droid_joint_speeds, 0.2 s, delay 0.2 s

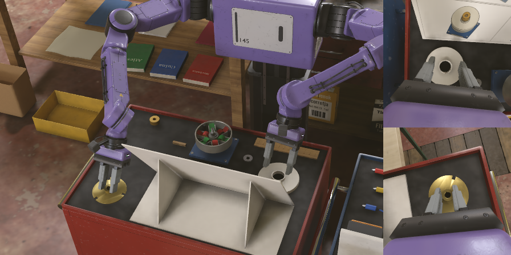R joints 103 38 60 69 70 53 29, 731 -293 21, 56 -4 -83, -8 -100 0, 27. L joints 127 44 49 115 65 60 47, 552 167 62, 48 -8 -87, -16 -99 0, 58. Torso joints 788. Base. Camera 1761 472 1403, -66 -31 -69, -35 93 -8

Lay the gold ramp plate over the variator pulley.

[0.30, 0.18, -0.02, 0.33, 0.00, 0.19, -0.11, 0.80, 0.01, 0.01, 0.00, 0.02, -0.01, 0.00, 0.01, 0.38, 0.000, 0.000, 0.000, 0.00]
